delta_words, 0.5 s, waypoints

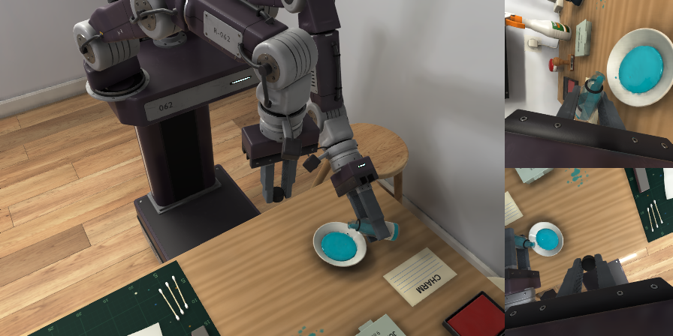R 43 543 487, 0 100 0, -94 0 -34, 23. L 243 660 481, 35 50 -79, -13 86 49, 32. Camera 727, 0 71 71, 100 0 0

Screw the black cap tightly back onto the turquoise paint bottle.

R right 1 close 23 L left 8 up 4 away 8 tipnear 7 ccw 10 tipleft 17 close 10
